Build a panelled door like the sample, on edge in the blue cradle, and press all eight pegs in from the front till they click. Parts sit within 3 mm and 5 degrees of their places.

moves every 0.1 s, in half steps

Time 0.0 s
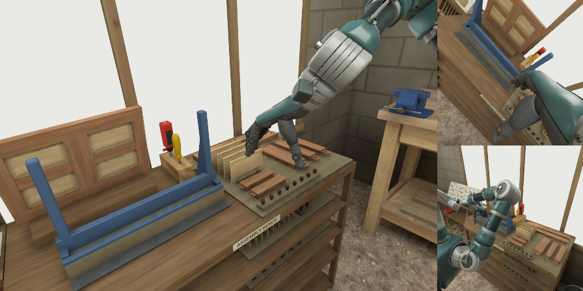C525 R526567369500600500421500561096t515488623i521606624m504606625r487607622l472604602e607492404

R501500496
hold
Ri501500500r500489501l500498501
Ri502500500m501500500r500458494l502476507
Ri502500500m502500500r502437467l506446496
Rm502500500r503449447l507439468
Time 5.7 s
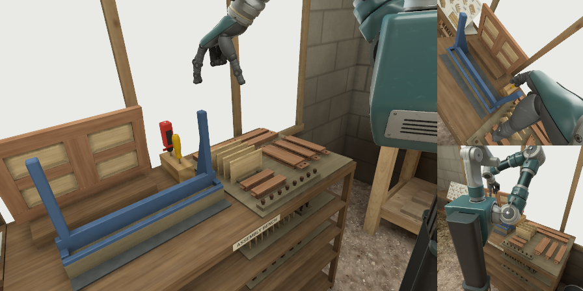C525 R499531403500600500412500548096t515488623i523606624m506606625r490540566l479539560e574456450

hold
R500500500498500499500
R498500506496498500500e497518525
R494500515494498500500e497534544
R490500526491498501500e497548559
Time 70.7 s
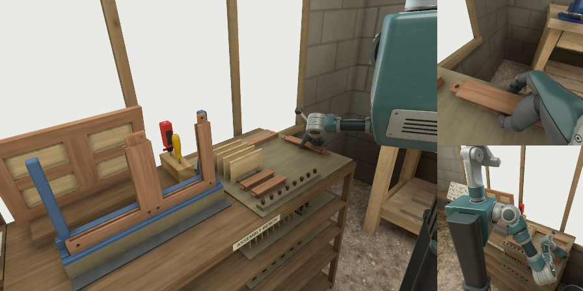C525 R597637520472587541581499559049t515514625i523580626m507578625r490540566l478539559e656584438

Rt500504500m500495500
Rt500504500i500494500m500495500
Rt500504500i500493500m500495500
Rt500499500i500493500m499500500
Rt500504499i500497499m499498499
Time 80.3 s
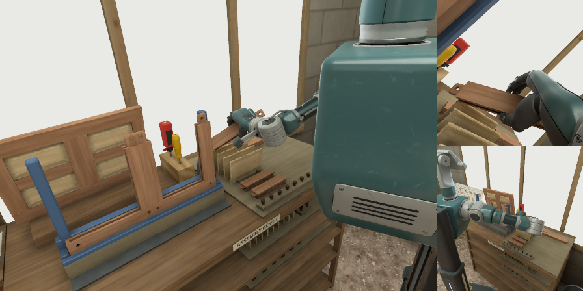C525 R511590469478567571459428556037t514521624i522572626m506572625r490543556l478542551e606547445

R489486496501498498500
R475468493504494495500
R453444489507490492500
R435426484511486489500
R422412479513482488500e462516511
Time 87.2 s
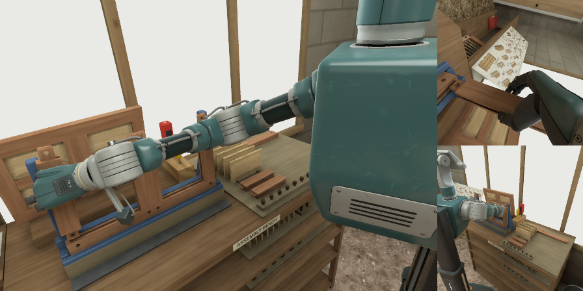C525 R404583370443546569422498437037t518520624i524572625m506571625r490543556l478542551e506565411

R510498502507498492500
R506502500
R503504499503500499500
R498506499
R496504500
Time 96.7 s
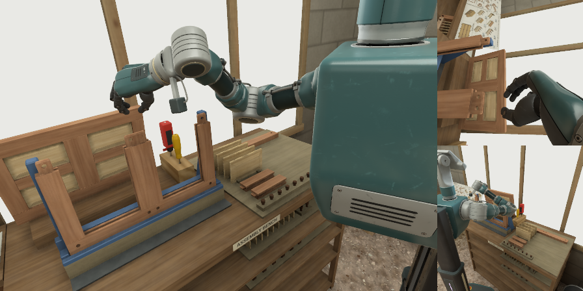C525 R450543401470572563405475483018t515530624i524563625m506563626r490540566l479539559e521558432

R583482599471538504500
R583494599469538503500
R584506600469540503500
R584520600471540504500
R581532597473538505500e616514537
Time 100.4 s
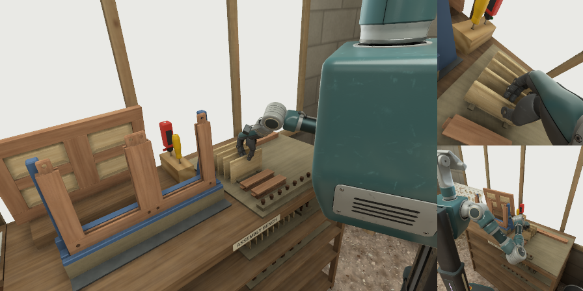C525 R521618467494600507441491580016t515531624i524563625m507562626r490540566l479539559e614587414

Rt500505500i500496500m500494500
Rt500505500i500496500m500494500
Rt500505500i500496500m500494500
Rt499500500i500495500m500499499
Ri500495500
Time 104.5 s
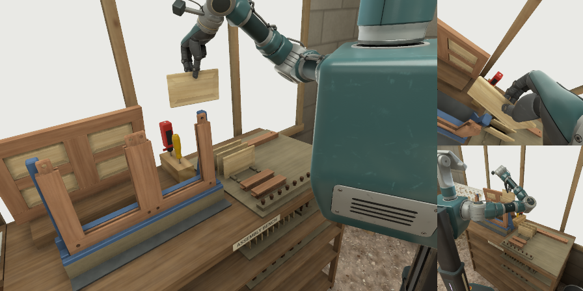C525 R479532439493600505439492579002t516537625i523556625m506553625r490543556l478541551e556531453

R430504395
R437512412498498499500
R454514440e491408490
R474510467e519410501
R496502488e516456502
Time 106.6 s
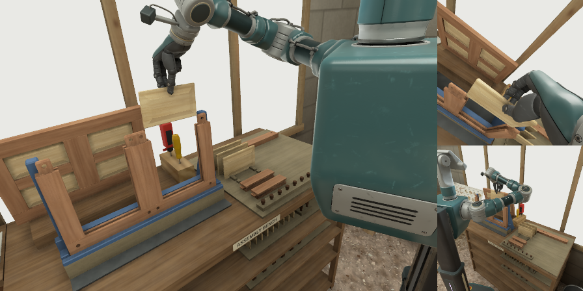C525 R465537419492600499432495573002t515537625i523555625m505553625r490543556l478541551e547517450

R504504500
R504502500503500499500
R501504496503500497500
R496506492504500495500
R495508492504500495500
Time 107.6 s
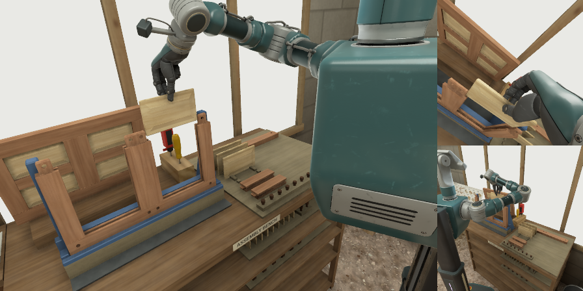C525 R464542419496600502432496573002t514537625i523555625m505553625r490543556l478541551e545518449

R501508496
R500504496
hold
hold
hold
R503500499500502500500
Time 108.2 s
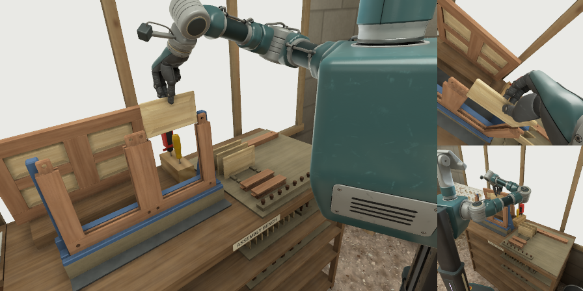C525 R464544419496600502432496573002t514537625i523555625m505553625r490543556l478541551e545519449

R503502499498506499500
R501504498498508499500
R500504496t498521492m501488493
R501506496
R501508496
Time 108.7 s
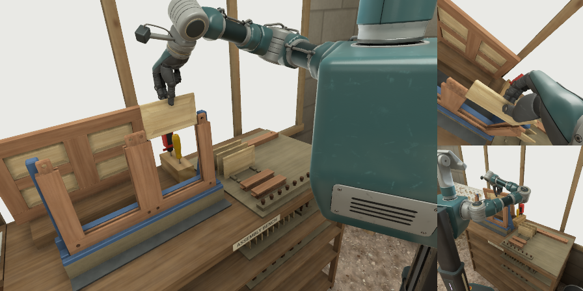C525 R464545419497600502435497576003t514536625i523554625m508554625r490543556l478541551e545519449

R501510496m497489495
R501516496
R501498498
Rt500521492m499487493
hold
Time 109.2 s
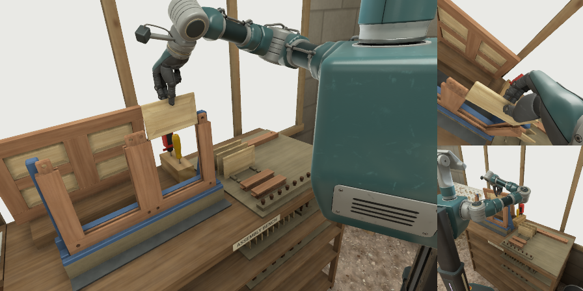C525 R464545419497600502435497576002t513537625i523555625m504554626r490543556l478541551e545520449

hold
hold
Rt502521492m502486492
R501498496
R501494496
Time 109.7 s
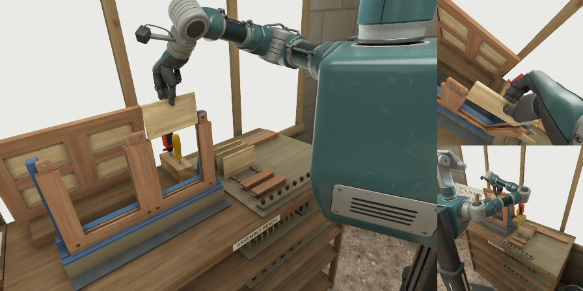C525 R464545419497600502435497575002t513536625i523554625m505554625r490543556l478541551e545520449

R501488496m501487493
hold
R500492496m499488494
R500494494501506503500m496490495
R498494493502510505500
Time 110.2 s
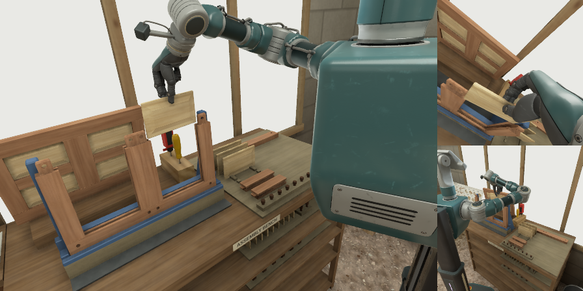C525 R464543419497600502435497576002t514536625i523554625m509554625r490543556l478541551e544519449

R500496494503508503500t501522492m497488494
hold
hold
R501498496t503521492m499487493
hold
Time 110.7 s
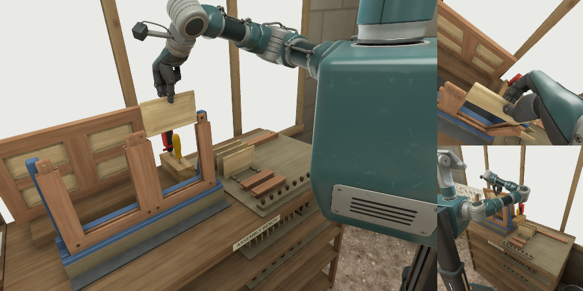C525 R464543418495600503438494579002t513536625i523554625m505554625r490543556l478541551e543519449

hold
Rm502487492
R501498496498502499500
R501502498496506499500e501490498
R499504497496506499500m496490495e503486499
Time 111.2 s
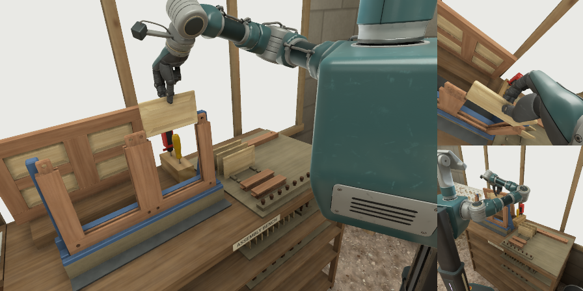C525 R464543418495600502439495579003t515536625i523554625m509553625r490543556l478541551e543518449

R500506496e504488500
R501508496e506494500
R501510496t502522492m499488494
R501510496
R501512496
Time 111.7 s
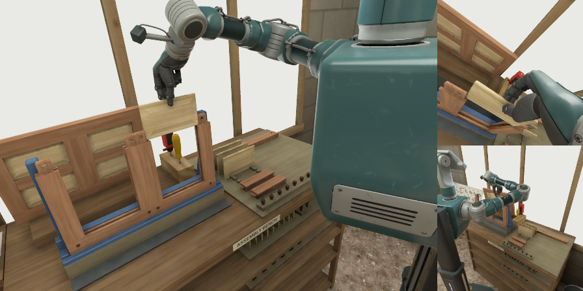C525 R464545418495600501441496581003t515536625i523554625m508553625r490543556l478541551e544516449

R499498497
R499498497
hold
hold
hold
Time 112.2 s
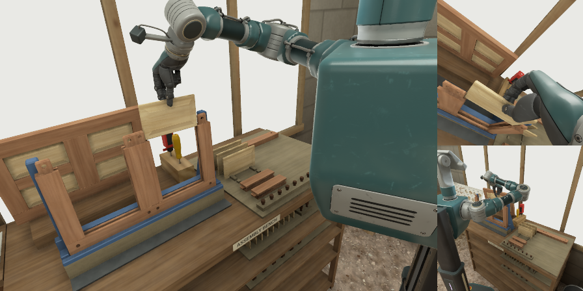C525 R464545419496600501441497581003t515536625i523554625m509553625r490543556l478541551e544516449

hold
hold
hold
R501492496
R501488496
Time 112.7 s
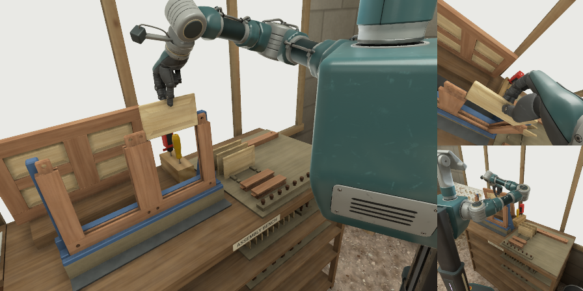C525 R464545418496600501441497581003t515536625i523554625m509553625r490543556l478541551e544516449

R501488496
R501492496
R501492498501498498500t503522491i498494497m496488493
R503492499
R503494499501498498500
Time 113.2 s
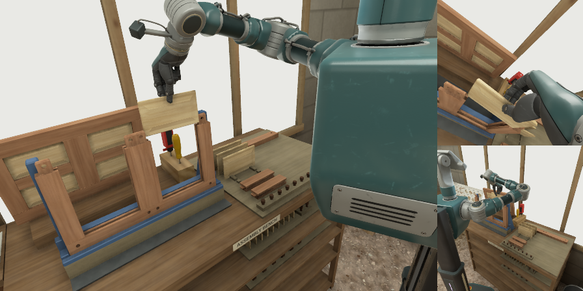C525 R464543419497600501440497580002t515537625i523556625m504553625r490543556l478541551e544515448

hold
Rt501521492i499490497m502488494
hold
hold
hold
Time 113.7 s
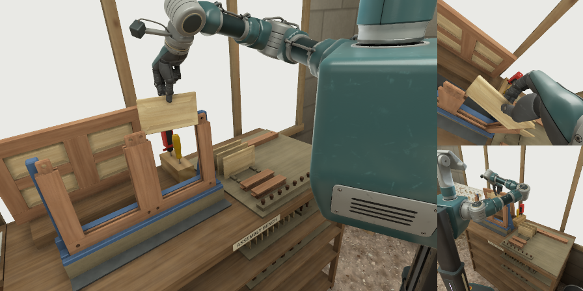C525 R464543419497600501440497580002t518536625i523555625m509553625r490543556l478541551e544515448

hold
R501500496502496501500t498521492i498492497m496489494
R501502496506488500500
R501504496509484499500
R500506496510482497500
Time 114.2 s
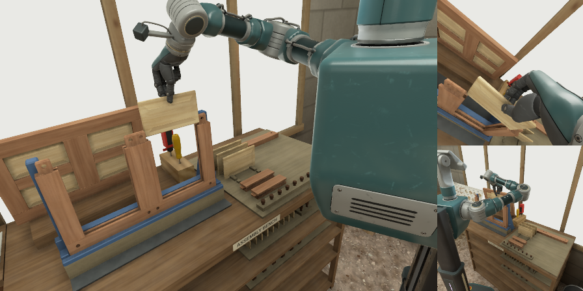C525 R464543419497600505434495575002t517537625i523556625m506553625r490543556l478541551e545516449

R500506496507486498500t499521492m499488493
R501506496
R501508496
R501510496
R501510496t498521492
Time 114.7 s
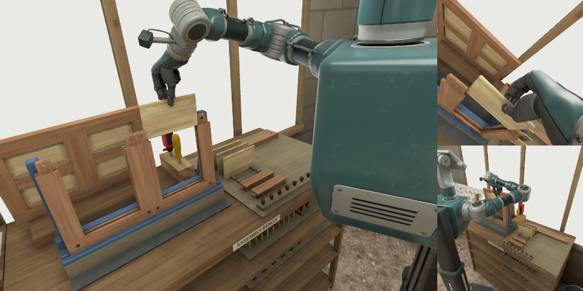C525 R464545419497600507430493571002t516537625i523556625m505552625r490543556l478541551e546517449

R501510496
R501512496501498498500
R500510496
hold
hold
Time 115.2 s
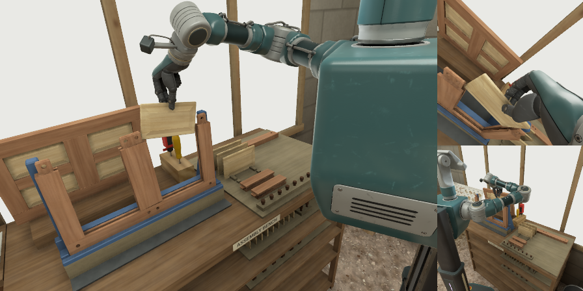C525 R464548419498600507429493570002t516537625i522556625m504552625r490543556l478541551e546518449

Rt497521492
R501498496
R501494496
R501488498
R499470497
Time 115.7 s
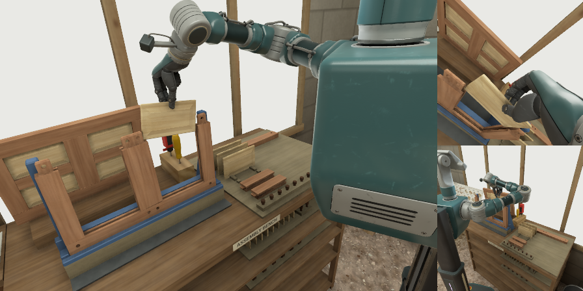C525 R464547419498600507429493570002t515536625i522556625m504552625r490543556l478541551e546517449

R500450496
R500446494504500495500e492468493
R500460494506498489500
R498472493509498486500
R498476495510498485500e482468485
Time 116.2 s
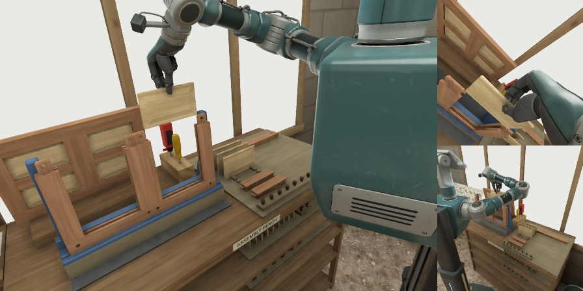C525 R464537419504599511428495570002t515536625i523556625m504552625r490543556l478541551e542511447

R500480496507498488500e491474490
Rt496521492e496486494
hold
hold
hold
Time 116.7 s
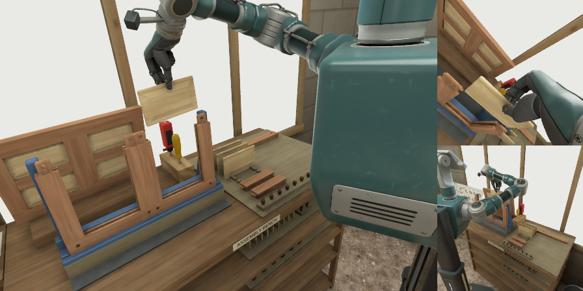C525 R464534419509599514427497569003t514536625i522555625m504552625r490543556l478541551e541507445

hold
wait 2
R501500496497502503500
R503504497493504508500
R503506499491506512500
R503506499491506512500
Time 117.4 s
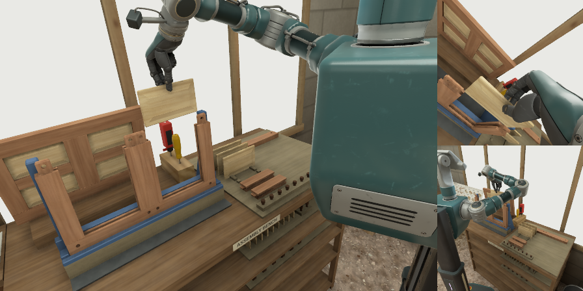C525 R464535419505599510429497571003t514536625i522555625m504552625r490543556l478541551e542509446

R501506496493504508500
R501510496
R501510496
R503508497
R504504500
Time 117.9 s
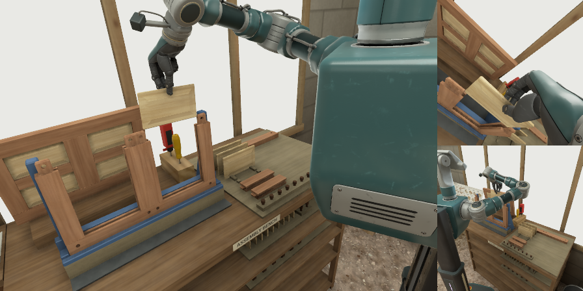C525 R464538419502600506431497572003t514536625i522555625m504552625r490543556l478541551e544511448

R504504500503500499500
R500504496503500497500
R496506492504500495500
R495508492504500495500
R496508492503500497500
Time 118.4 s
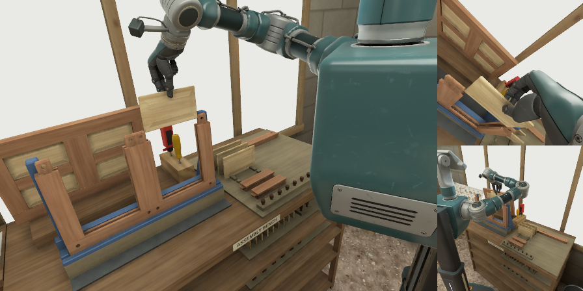C525 R464540418504600509431497572003t514536625i522555625m504552625r490543556l478541551e542511447

R500508496
R501510496
R501510496t496521492i499491496m501489494
R500510496501500498500
R500510496
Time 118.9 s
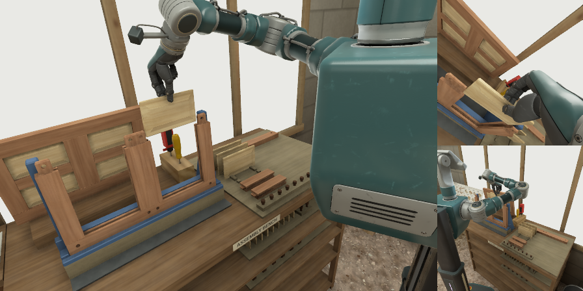C525 R464542418505599509431497572003t514536625i523554625m506553625r490543556l478541551e542512447

Ri499494498m499490495
hold
hold
R501498498500506500500t500521492
R501500498501514498500e491490495
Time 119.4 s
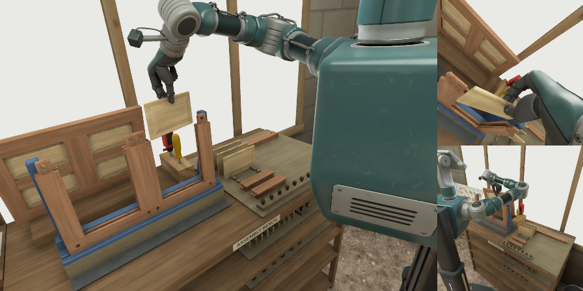C525 R464544418506599509432497573002t510536625i523553624m509555626r490543556l478541551e541512447

R499502497501522496500t503521492m497488494e487474489
R499502497501524496500e486468486
R501502498501520496500e492470488
R501504498t503521492m497487493e498478493
R501508498e503492499
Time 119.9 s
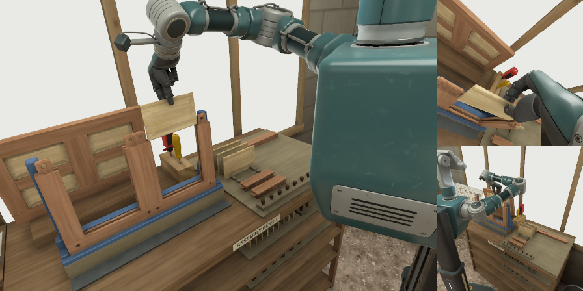C525 R463545418510599509444498583002t511537625i523553625m507555626r490543556l478541551e538505444

R503510497t504521493m498486493e504500501
R503512497
R501498498
Rt505521493
hold
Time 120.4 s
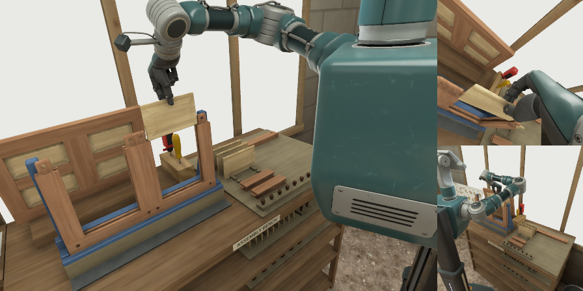C525 R463545419510599509445499583002t512536625i523553625m509554626r490543556l478541551e538505444

hold
Rt505521492m496486492
hold
R501498496
R501494496
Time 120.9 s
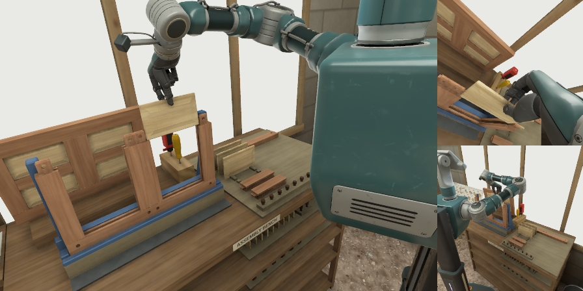C525 R463545418510599509444499583002t512536625i523554625m503554625r490543556l478541551e538505444

R501488496500502500500e505484498
R501488496e508478496
R501492496501502503500e506480496
R501498496505510504500i499491496e503476493
R501500496506514507500e498474489
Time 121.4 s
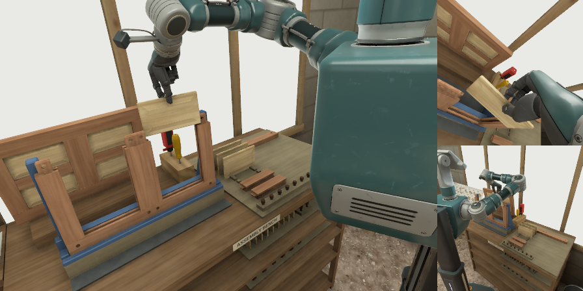C525 R464543419509599509447497585002t515536625i523555625m503552624r490543556l478541551e539500442

hold
hold
R503498497502500501500
hold
hold
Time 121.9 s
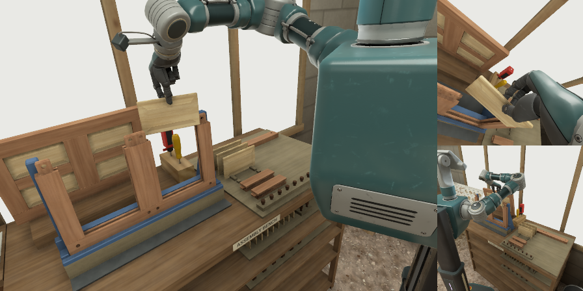C525 R464544418507599511451494587002t515536625i524555625m503552624r490543556l478541551e539498441

hold
R500498496500498500500
R499498497496490499500t501521492
R501498498495480496500
R503500499495476496500
R501500496494476498500
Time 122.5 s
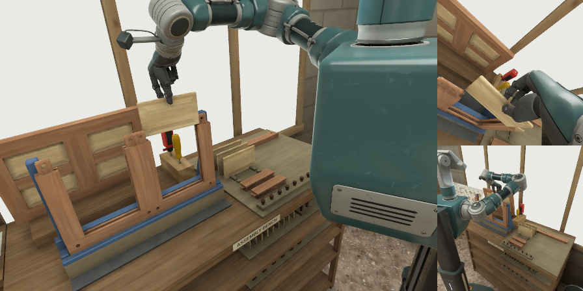C525 R464544419508599509441497580002t515536625i524555625m503552624r490543556l478541551e542499443

R501498496494476498500
R501500496496480499500
R501504496498488499500
R500506496
R501508496t500522492i498490496
